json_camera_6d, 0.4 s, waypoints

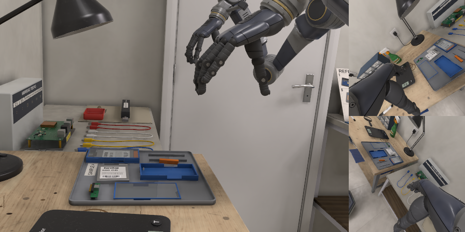R 115 -199 1208, 5 97 23, -85 16 -51, 96, tips 15 -12 123, 21 106 124, 4 106 125, -13 107 122, -28 104 102. L 104 -50 622, -6 97 22, 100 4 9, 96, tips 15 12 123, 21 -106 124, 4 -106 125, -13 -107 122, -28 -104 102. Base. Camera 1224, 6 -97 -22
{"right": {"position": [0.115, -0.199, 1.208], "rotation": [0.530, 0.171, -0.831, -0.847, 0.165, -0.506], "gripper": 0.096, "thumb": [0.015, -0.012, 0.123], "index": [0.021, 0.106, 0.124], "middle": [0.004, 0.106, 0.125], "ring": [-0.013, 0.107, 0.122], "little": [-0.028, 0.104, 0.102]}, "left": {"position": [0.104, -0.050, 0.622], "rotation": [-0.081, -0.223, 0.971, 0.995, 0.038, 0.092], "gripper": 0.096, "thumb": [0.015, 0.012, 0.123], "index": [0.021, -0.106, 0.124], "middle": [0.004, -0.106, 0.125], "ring": [-0.013, -0.107, 0.122], "little": [-0.028, -0.104, 0.102]}, "base": [0.000, 0.000, 0.000]}

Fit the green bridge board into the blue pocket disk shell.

{"right": {"position": [0.160, -0.156, 1.219], "rotation": [0.456, 0.221, -0.862, -0.885, 0.219, -0.411], "gripper": 0.096, "thumb": [0.015, -0.012, 0.123], "index": [0.021, 0.106, 0.124], "middle": [0.004, 0.106, 0.125], "ring": [-0.013, 0.107, 0.122], "little": [-0.028, 0.104, 0.102]}, "left": {"position": [0.104, -0.050, 0.621], "rotation": [-0.081, -0.223, 0.971, 0.995, 0.039, 0.092], "gripper": 0.096, "thumb": [0.015, 0.012, 0.123], "index": [0.021, -0.106, 0.124], "middle": [0.004, -0.106, 0.125], "ring": [-0.013, -0.107, 0.122], "little": [-0.028, -0.104, 0.102]}, "base": [0.000, 0.000, 0.000]}
